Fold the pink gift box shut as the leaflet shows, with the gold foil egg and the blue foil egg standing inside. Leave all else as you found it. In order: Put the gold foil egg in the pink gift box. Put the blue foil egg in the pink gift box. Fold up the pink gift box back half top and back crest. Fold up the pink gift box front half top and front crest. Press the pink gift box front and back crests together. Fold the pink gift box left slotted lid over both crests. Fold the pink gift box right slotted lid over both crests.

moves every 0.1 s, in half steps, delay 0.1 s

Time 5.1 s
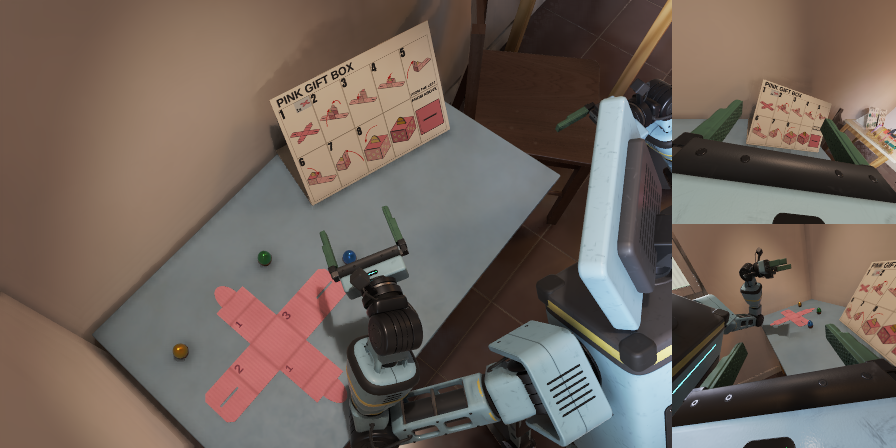C565 R615766414413507451451501587110e705825428 L498743366471507595593480530110e506810284

hold
R498500498494498491500 L500518520495502497500
R497498497485496479500 L499544553486506491500
R495498497479496468500 L505562579479510486500
R495500495476496462500 L514568593476510485500
R495502495477498458500 L521568598477510487496e484476542
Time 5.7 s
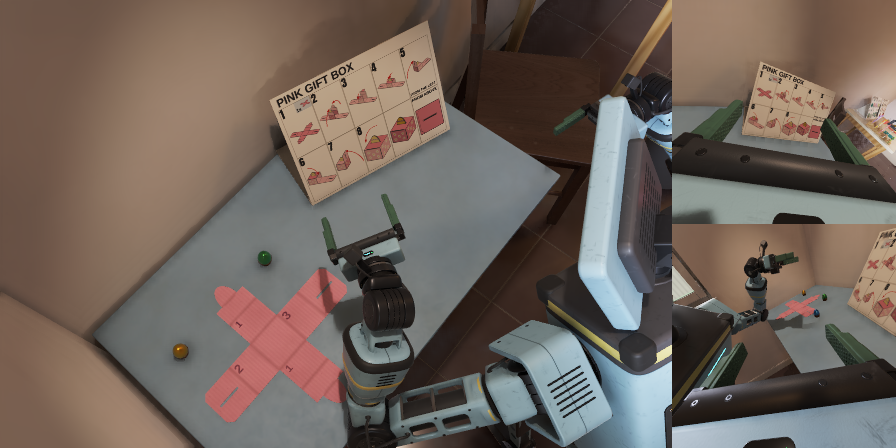C565 R614766414416514448450517585110e705820431 L498751376475518595593478528110e505807283

R494502493479502458500 L529564598476512491500e487498583
R492502493480506455497 L538560600476512493500e491500600
R492504493481510451500 L547558604474510493500e497496611
R492508493484514446500 L552558610472508496500
R493512495486518446500 L556558611471506500500
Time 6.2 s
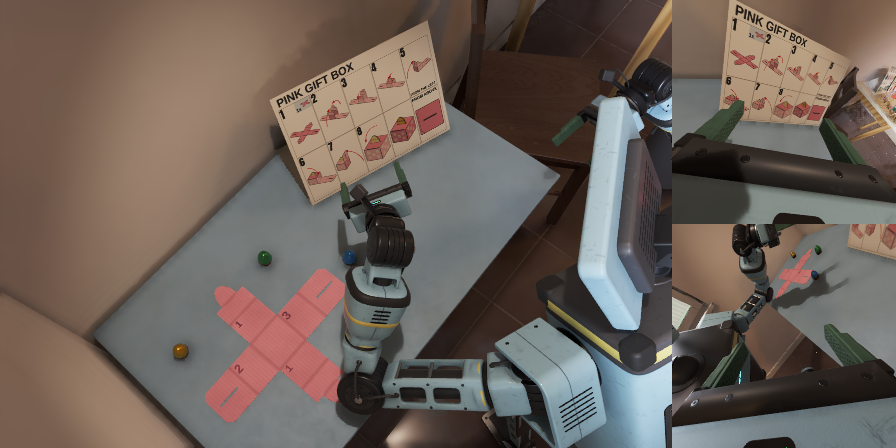C565 R612766412426540446472555579107e703805438 L508770406488544589594475525106e502804304

R491516496491524447500 L558558608472502502497
R489520498495530448500 L556558609473498506500
R490522502498534451497 L550560608475494507496
R491528506503538454500 L544562609476488511500
R492532510509540457500 L533562605481480514500
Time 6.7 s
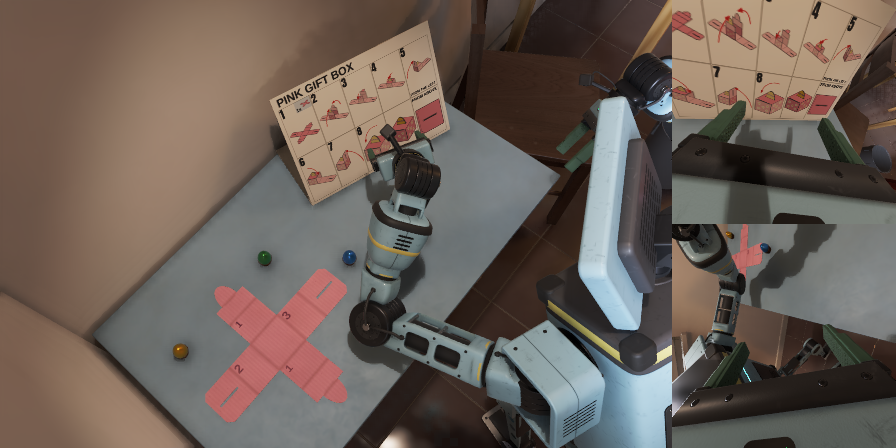C565 R609772411441570460522562575104e698787442 L522787436485565574594486531101e510801336

R495536515514544462500 L519560598487476515500
R496542521517546466500 L507552580491476514500
R498548527522548471500 L501528543
R501552533530548477497 L499508513
R506558540537544482500 L498500500
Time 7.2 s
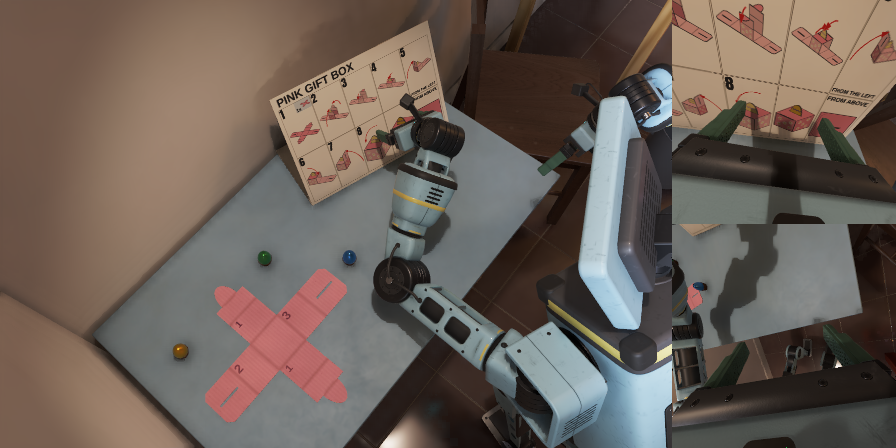C565 R608784417457590495570536562102e693774443 L526799455466570563588500547101e523798356

R514566548542540487500
R526576556547534490500
R536580554548524494500e525508501
R544578542544508497500e539518500
R542566526535498499500e543524499
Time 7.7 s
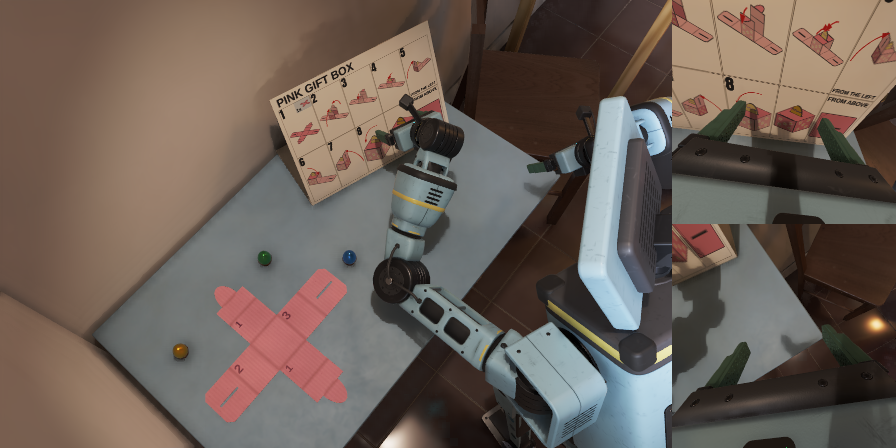C565 R614803431472585544589506545101e694773443 L525799455466569564588500547101e523798356

R525538511518498498500
hold
hold
hold
B500500501
B502500507
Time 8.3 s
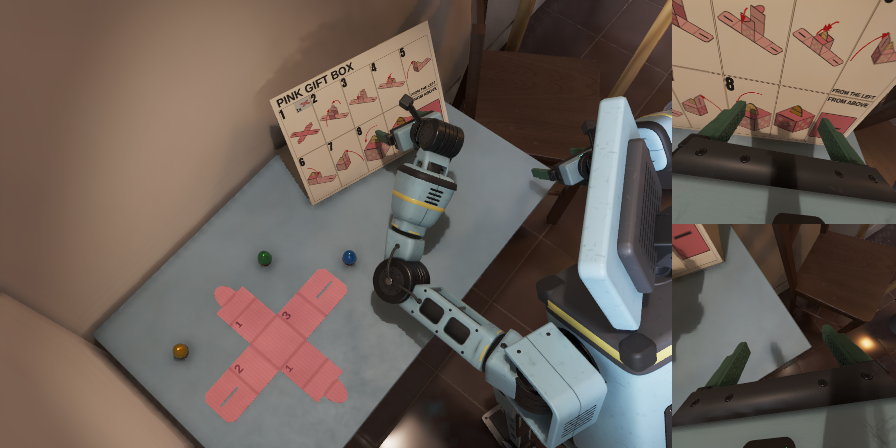C565 R619810433472580553588500547101e699776443 L525799455466569564588500547101e523798356

B505501517
B508502528
B511503538
B514504547
B516504555
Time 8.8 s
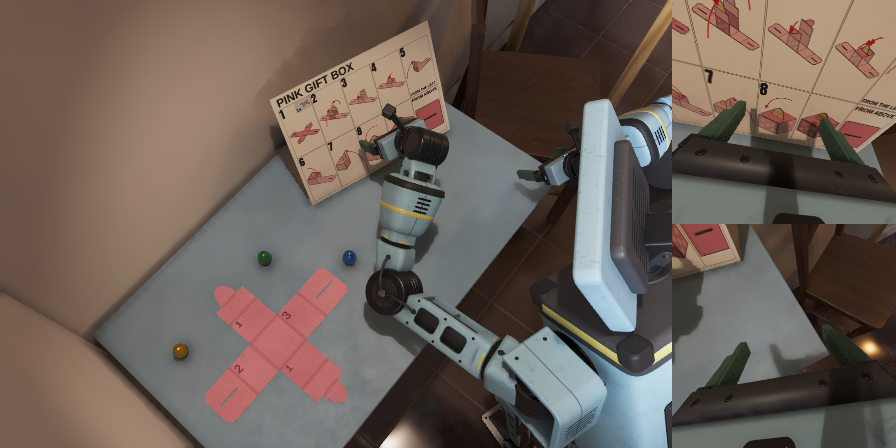C565 R607810433468580551584500554101e687776449 L512799447461569561584500554101e518798348

B518505562
B519506568
B520506573
B522506576
B522507578
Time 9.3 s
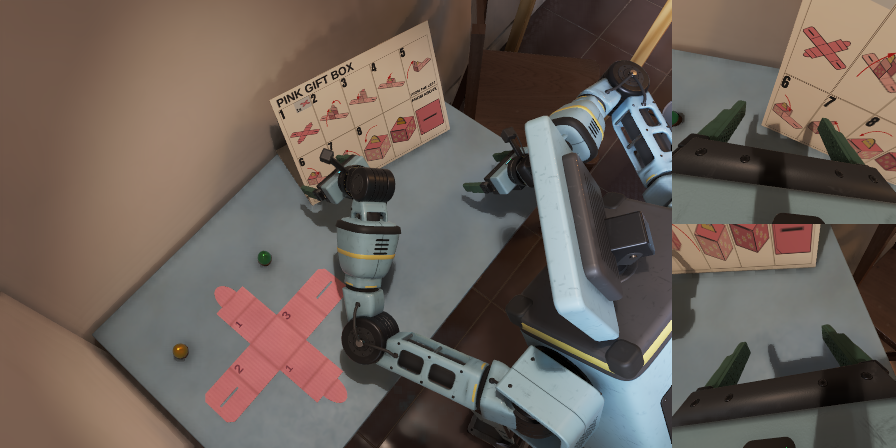C565 R571810426457580542569500572101e644776461 L475799418448569550569500572101e505798323

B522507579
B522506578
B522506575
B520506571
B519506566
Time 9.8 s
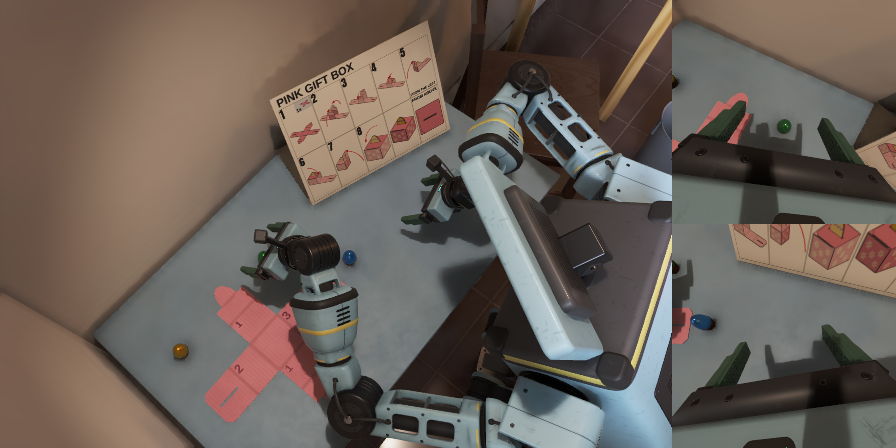C565 R531810407446580527545500589101e591776462 L442799371435569532545500589101e497798289

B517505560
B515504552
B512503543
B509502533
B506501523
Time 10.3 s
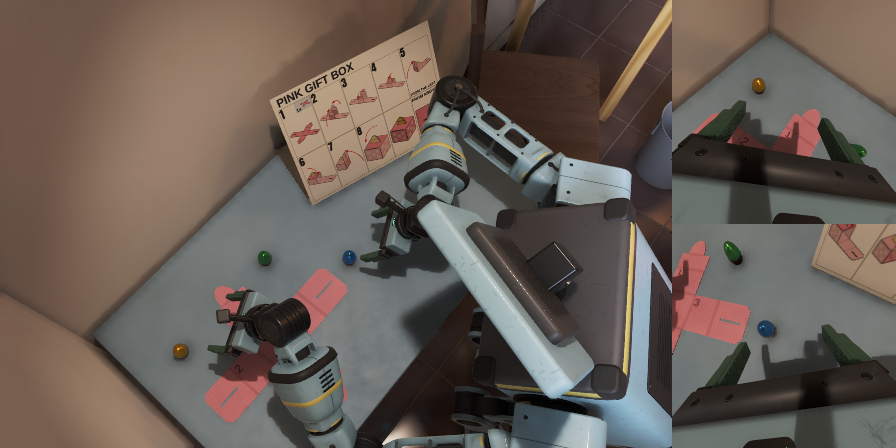C565 R506810386442580515525500597101e553776452 L427799331430569518525500597101e499799263

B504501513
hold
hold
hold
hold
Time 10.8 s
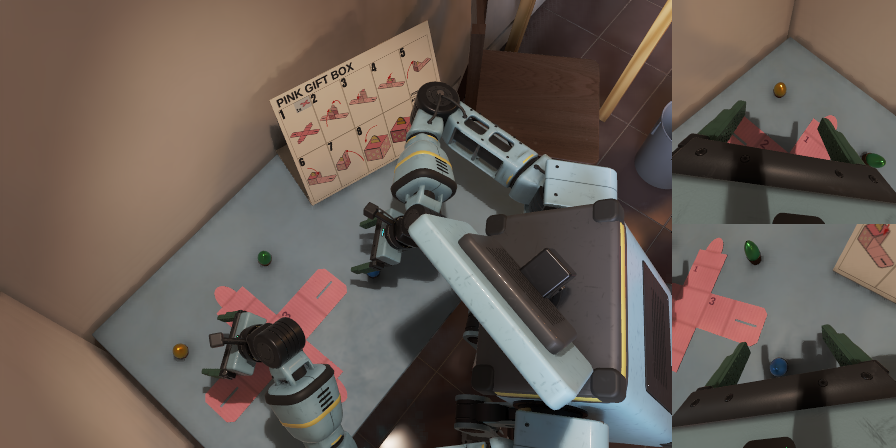C565 R501810380441580512520500598101e545776449 L425799323429569515520500598101e500799258

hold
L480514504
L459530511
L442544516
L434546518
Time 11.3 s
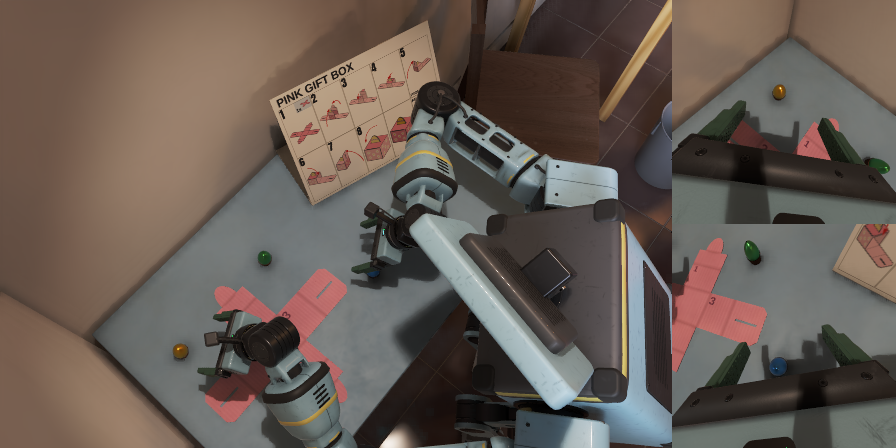C565 R501810380441580512520500598101e545776449 L421802324429569514520500598101e500799260

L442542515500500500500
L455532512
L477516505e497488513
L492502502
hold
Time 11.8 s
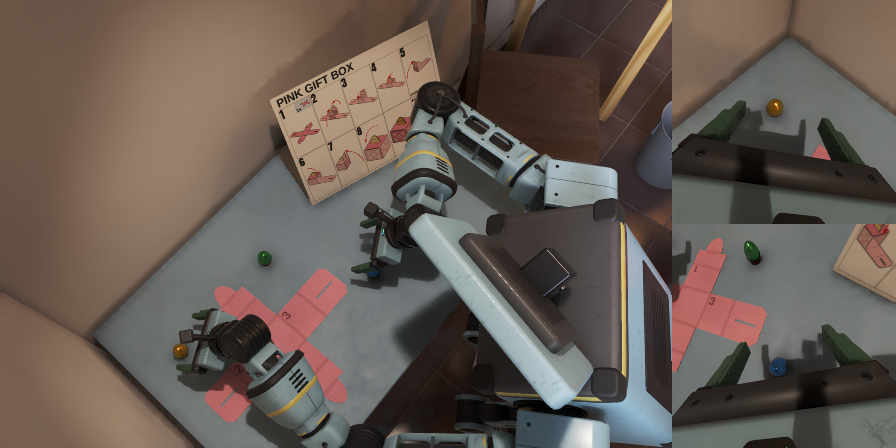C565 R501810380441580512520500598101e545776449 L407812327430570514520500598101e499797268

hold
hold
hold
R519504486499500496493 L491516496500500500484
R539510473498500492485e484486483 L484532493500500500467
R549516463497500488500e481464478 L480542492
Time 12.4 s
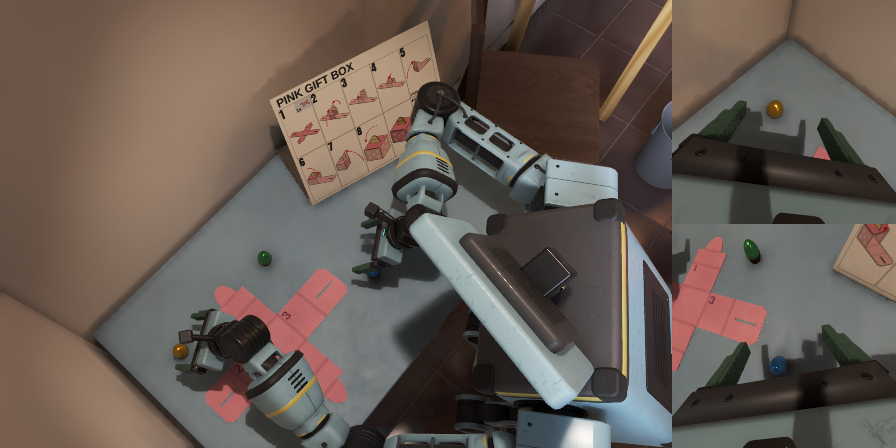C565 R503810379442581512520500598100e544776448 L407813327429569514520500598093e499797268

R549520463497500486483e480468472 L478540492500500500481
R531532473498500490500 L478536494
R505546487499500494488 L477534497500500500496
R489548498 L478530503
R484542503500500500496 L480524504500500500490
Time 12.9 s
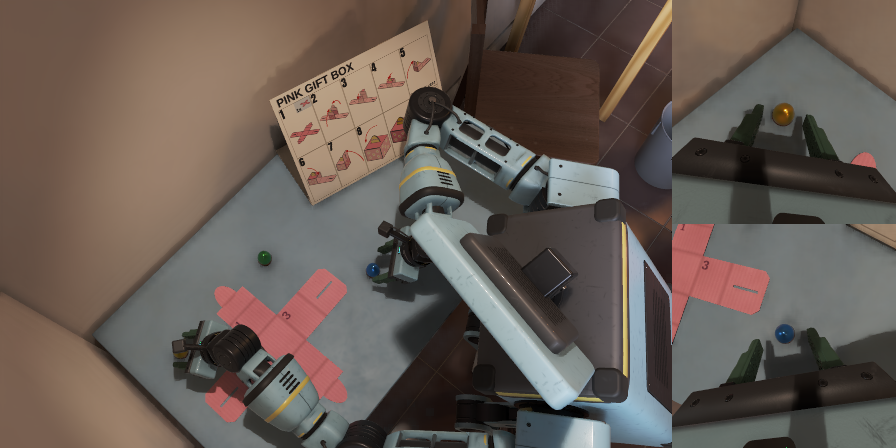C565 R512818372449586511520500598060e540774443 L401823325430570514520500598056e500799271

R482536504 L488514503
R484530503500500500490 L496504501500500502483
R490518502
hold
hold
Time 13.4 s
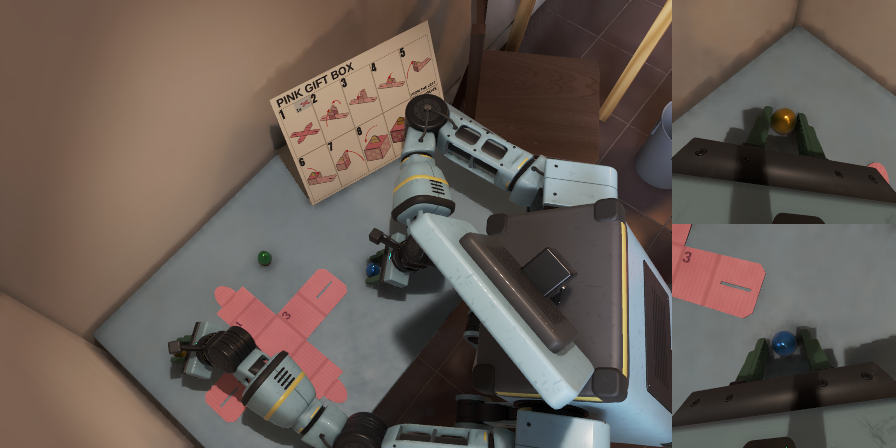C565 R508827372450586511520500598046e540780443 L398827326429569515520500598033e500799274

R500500500500500500483
hold
hold
hold
L500496500
L500476500
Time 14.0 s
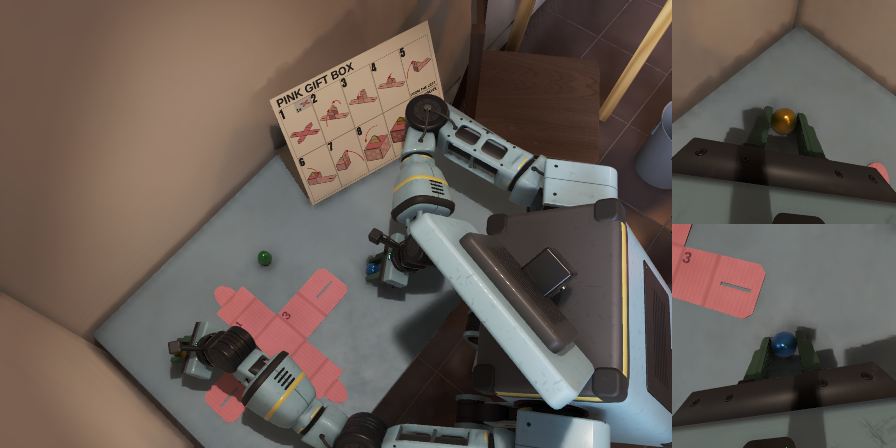C565 R508827372450586511520500598033e540780443 L398827326429569515520500598033e500799274

R500496500 L504454501
R500472500 L527448502500504500500
R495448497500496500500e500464500 L557458506500508498500
R480448482500484500500 L581480507500512498500e504524434
R460464468500470500500 L598498508500514500500
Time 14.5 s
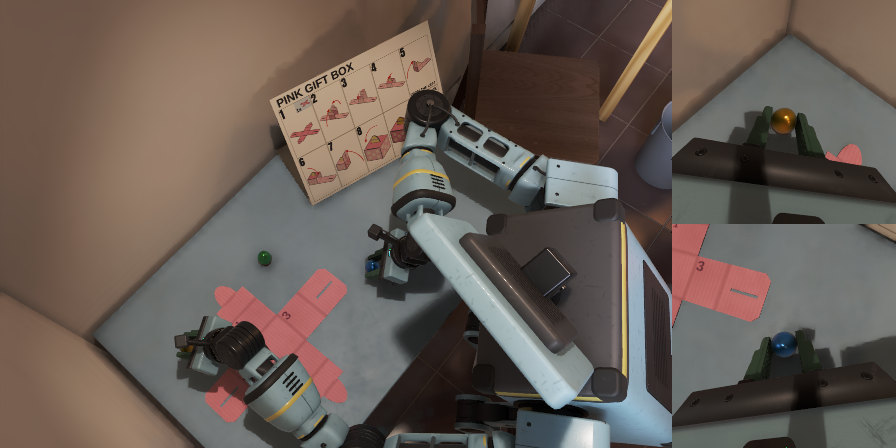C565 R507820372449586509518500598033e540776443 L406816327430569517524500597033e499798269

R441484451500454500500 L608508510500516498500
R428500440500444500500 L613510511500516498500
R423508437500438500500 L613510511500516498500
R423508435498438502500e482514475 L611510511500516498500
R430508441498444502500e482508475 L594506509500514498500
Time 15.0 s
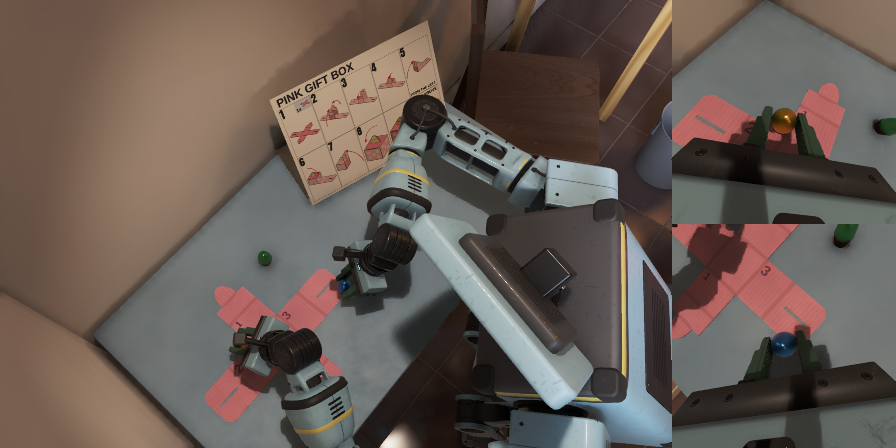C565 R491817359451586488476499597033e537776440 L433817329433569526536500593033e503807251

R441508451498452500500 L571506507500510498500
R463504471498470500500 L542504505500506500500
R487502488
R500500498500498502500
hold
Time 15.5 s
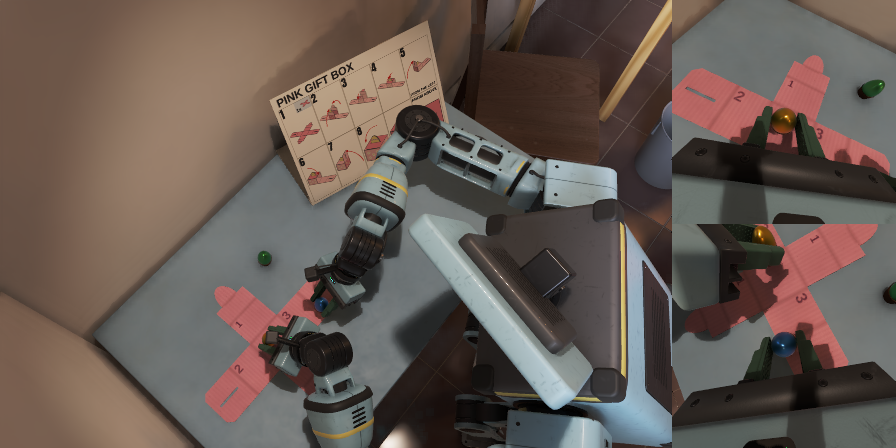C565 R478819348457586471444500583033e534778434 L449818330435569531543501590033e506811246

L500500500
L497510495
L492522490500498500500
L492530490
L495530495
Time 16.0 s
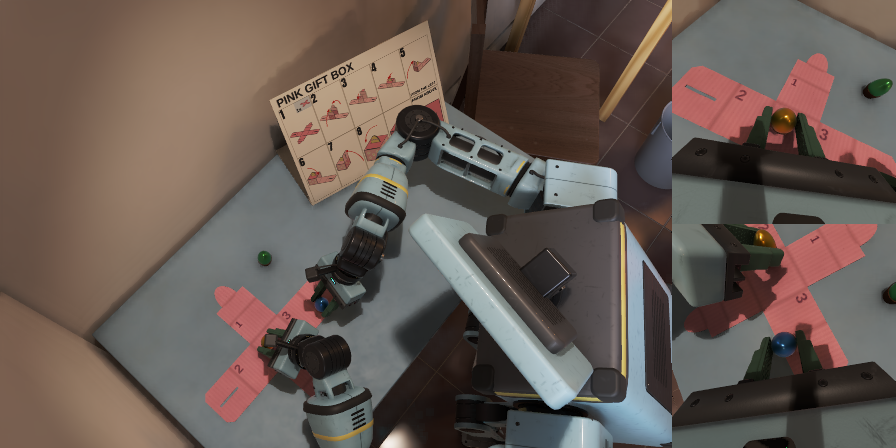C565 R479819349457585471444500583033e534778434 L448821330435569531543500590033e507812245

L500524498
L502518500
L500510500
L498504500502500500514
hold
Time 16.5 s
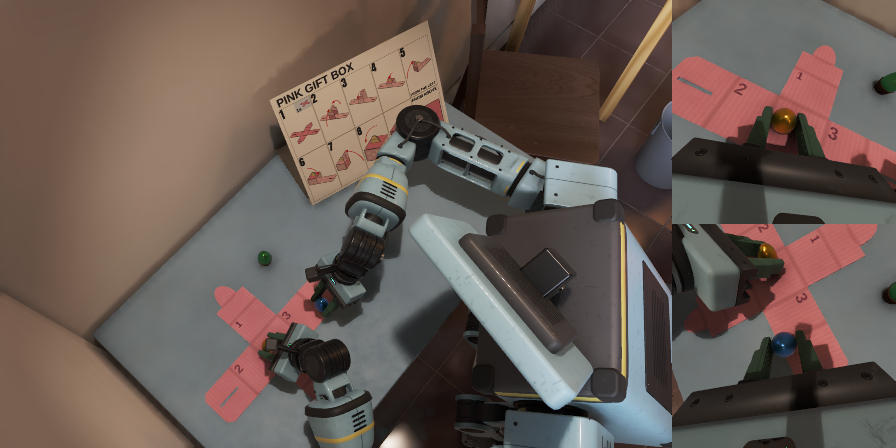C565 R479819349457585471444500583033e534778434 L447826329435569531543500590033e508814244

L500502500
hold
L502498500
L509484496
L519464492498500500506
L524444489
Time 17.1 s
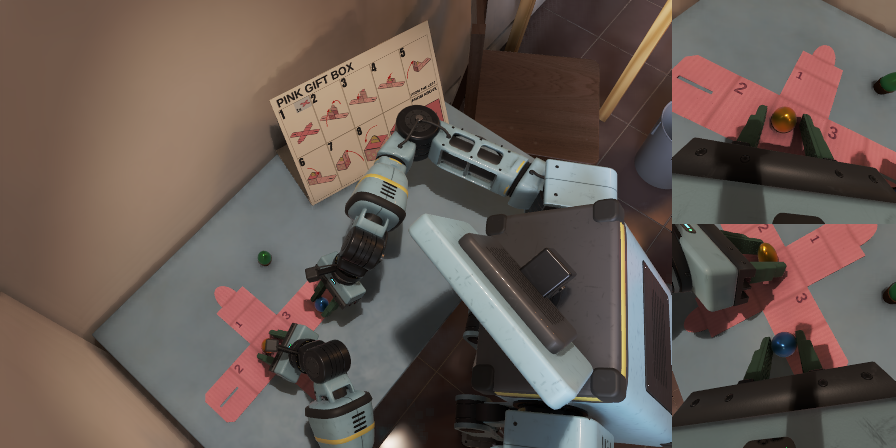C565 R479819349457586471444500583033e534778434 L448826329435569531543500590047e508814243

L526434486500500500506
L519440486502506498500
L512454487501514496510
L506466489503530493500
R498500498 L506472491504548491510
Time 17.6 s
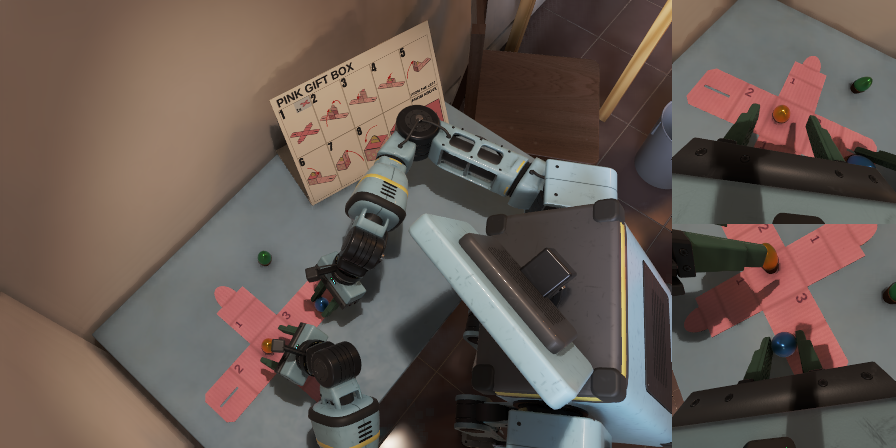C565 R479819349457585471444500583033e534778434 L453811325436570533546499589065e507808240

R481500486 L506476489506556491500
R459500470 L505478487506556491510
R437500456 L503478483506556489500
R423500447500500500500 L504476483506558489510
R428500450 L506476482506558491500
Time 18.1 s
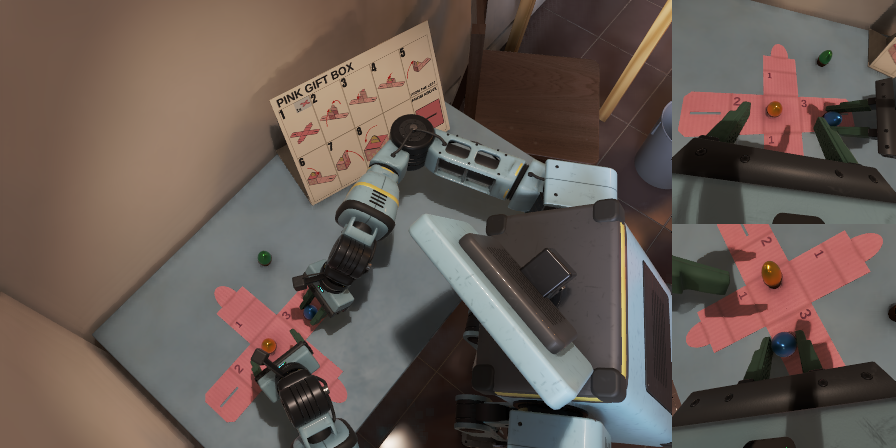C565 R470819343457586471444500583033e529778427 L455804322468572561583489555089e508803232

R445498461 L506478482506556491510
R469498478 L508476480506558489500
R488500492 L508476480504556491500
L505484487503538495500
hold
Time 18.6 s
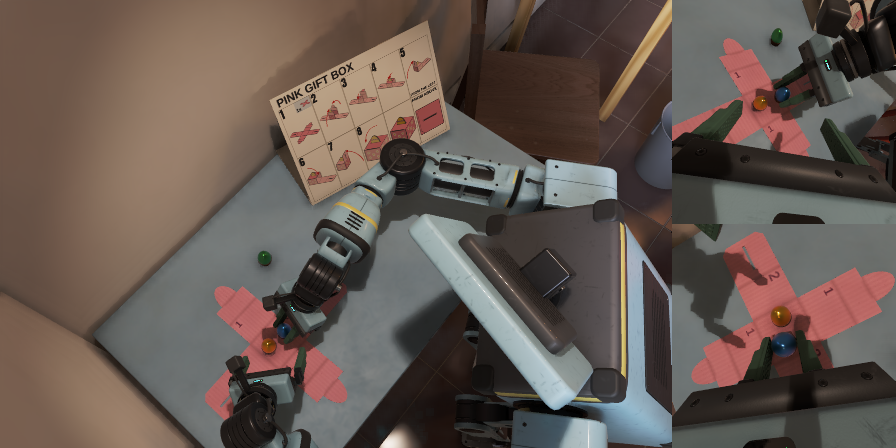C565 R458819334457586471444500583033e524778413 L456798317508570571597479509110e504798238

hold
R500520498 L500500500
R499540496
R499542496
R498526498
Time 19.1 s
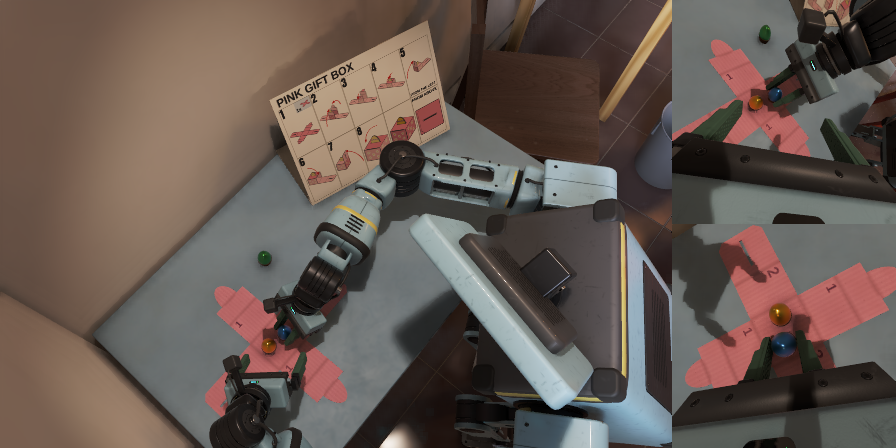C565 R458823334457586471444500583033e524781413 L457796316517569570598478498110e503797240

R500514500
R500504500500500500514
hold
hold
hold
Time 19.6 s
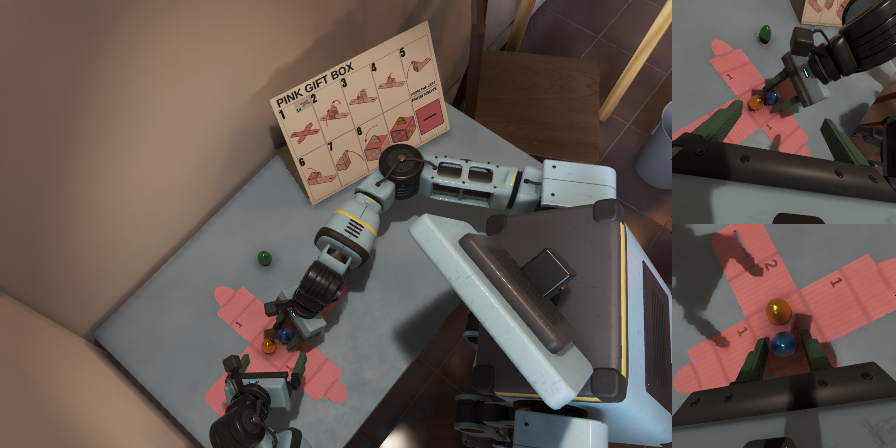C565 R458827333457586471444500583047e524783413 L457796316517569570598478498110e503797240

R502496502
R508476507
R512452510500500500506
R517436511e506460517
R517436513500498500516
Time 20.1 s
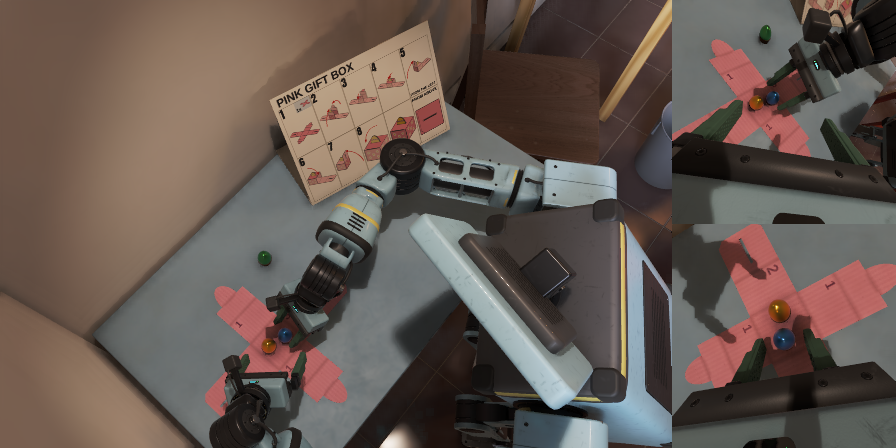C565 R460820335457586471444500583053e525780415 L457796316517569570598478498110e503797240

R518458519502492498500
R518494527503486497524
R519532531503478495500
R520558535503474495523
R520564535503474495500
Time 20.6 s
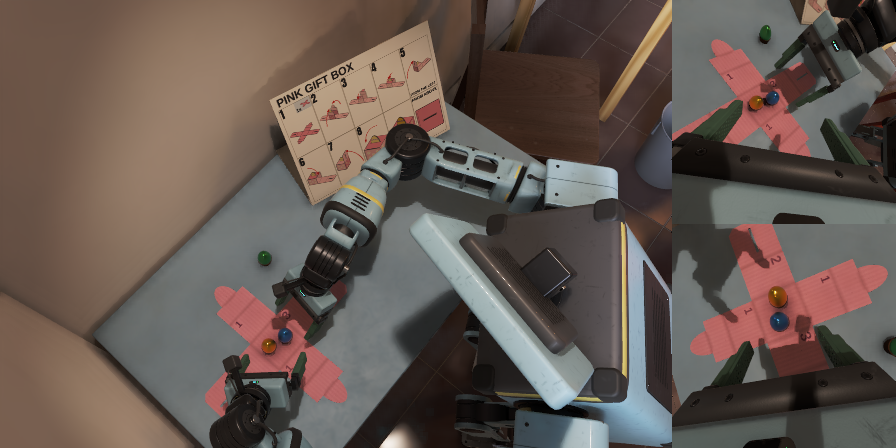C565 R465817341463587468434500575097e527776422 L457796315517569570598478498110e504797240

R516554529503478495500
R510530516502486498500
R503510505
hold
hold
hold
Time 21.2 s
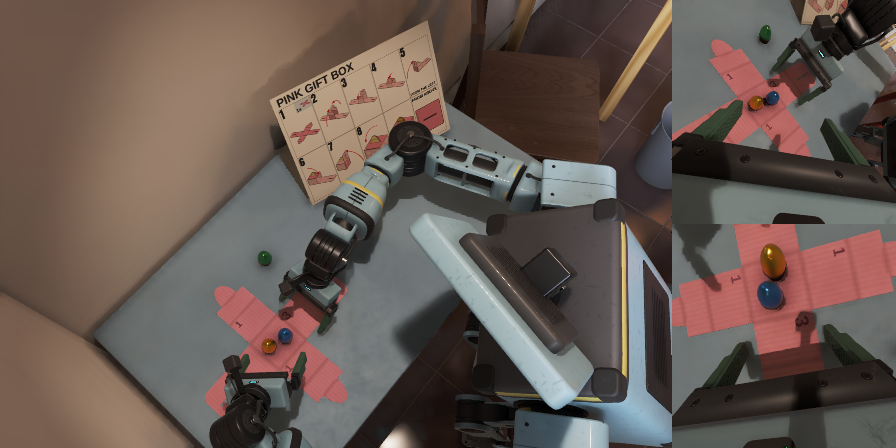C565 R468827346469588464424500565106e530783428 L457796315517569570598478498110e504796240

R500504500
R498510502
R498512502
R500512502
R500512500
R500512500
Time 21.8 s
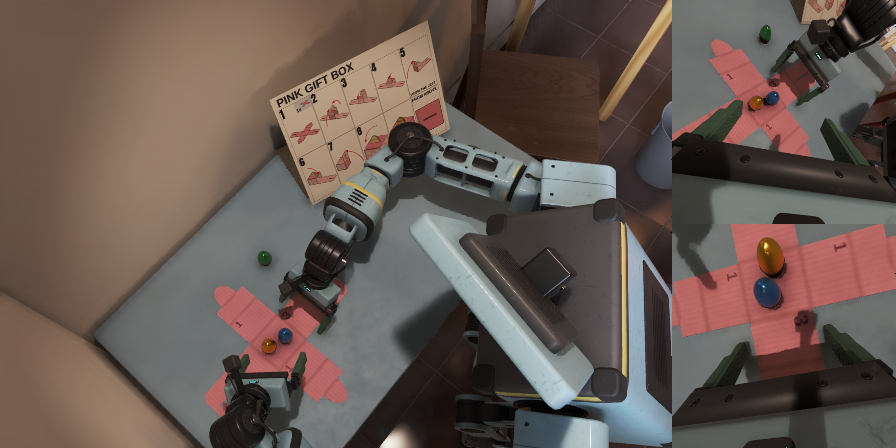C565 R468829347470588464424500565105e530784428 L457796316517569570598478498110e503796240

R500500500
hold
hold
hold
hold
hold
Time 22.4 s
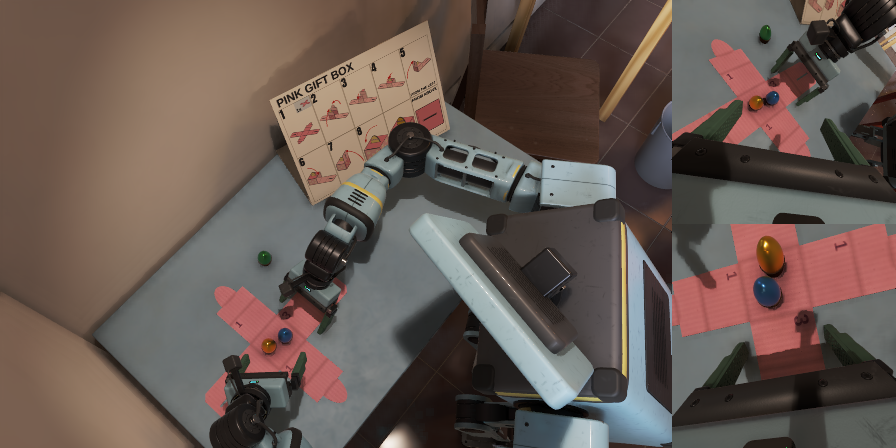C565 R468829347470588464424500565106e530784428 L457796316517569570598478498110e503797240

R500504500500500500490
R500506500500500500480
hold
hold
hold
hold
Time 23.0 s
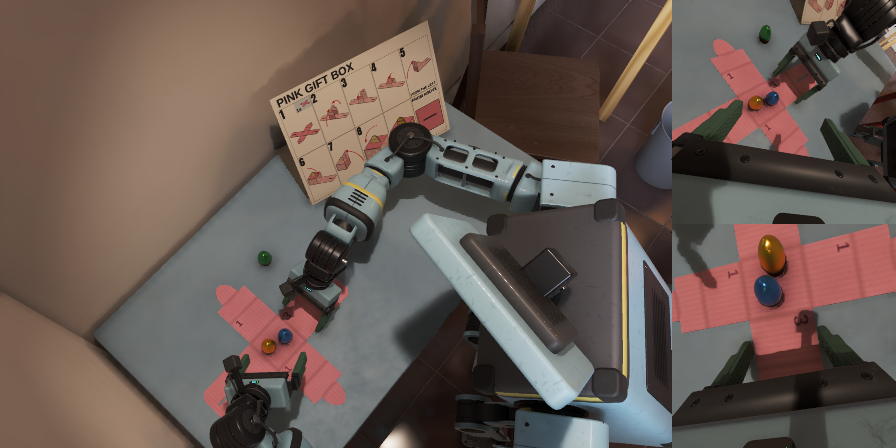C565 R468829347470588464424501565089e530785428 L457796316517569570598478498110e504796240

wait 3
R498500502
R500494502
R508492507500490502500
R517494511500478502500
R523500513500474500500
R523500511500474498500
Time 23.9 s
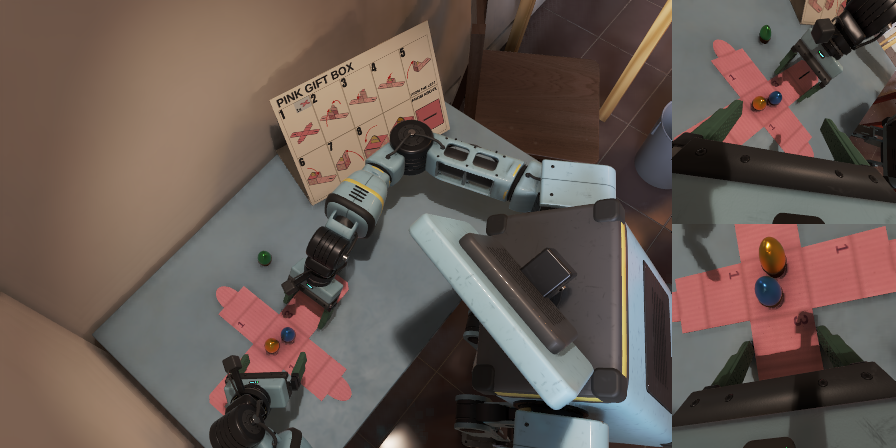C565 R469828348472588462419500559089e531784430 L457796315517569570598478498110e503796240

R521500512500474498500
R521500514500474500500
R523500513500474500500
R523500513500476500500
R523500513500476500500
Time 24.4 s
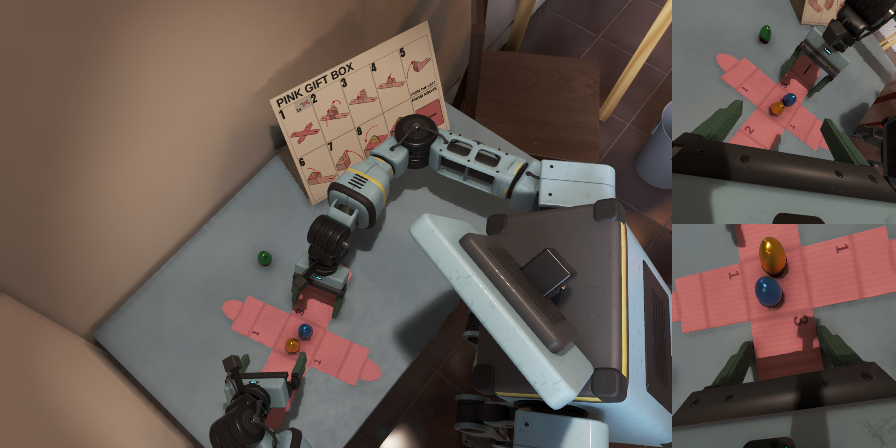C565 R476828352482588456407500537089e534786435 L457796316517569570598478498110e503796240

R521500514500474500500 L500504500
R521500514500474500500 L498522502
R523500513502474500500 L498542502
R523500513500474500500 L497562505
R521500512500476498500 L495570505
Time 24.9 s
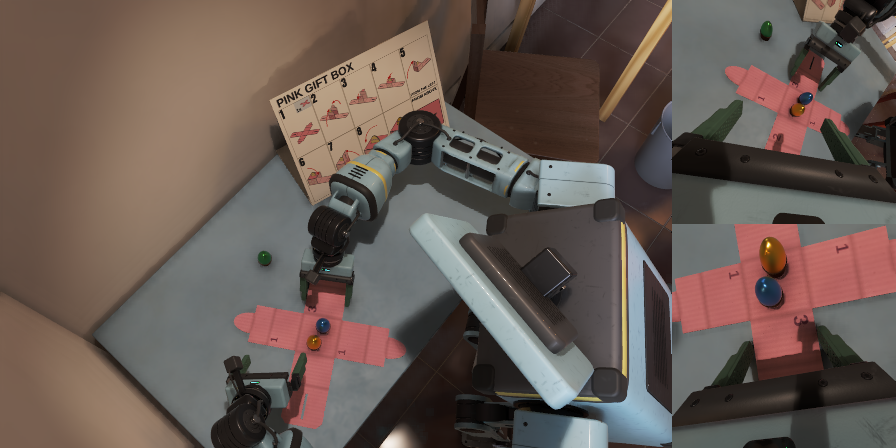C565 R482828355493588454401500514089e537787438 L457801316517569570597478498110e504799239

R512506508500486498500 L497564505
R503510503 L497546505
L498524502
L500508500
L500502500
